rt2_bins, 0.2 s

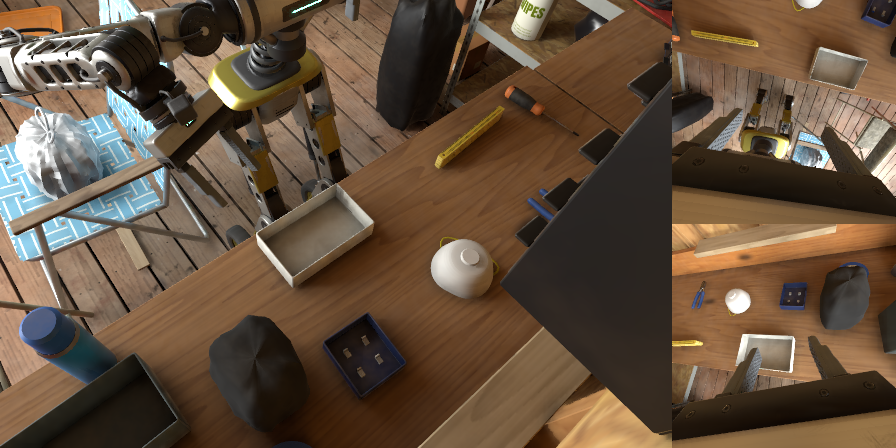R 412 -358 1168, 62 25 -74, 28 -95 -9, 66. L 340 -30 1297, 0 0 -100, 0 -100 0, 110. Camera 806 -531 1733, -37 37 -85, 63 78 6

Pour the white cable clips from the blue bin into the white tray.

0 141 137 115 138 110 135 139 128 128 128 128 128 128 0
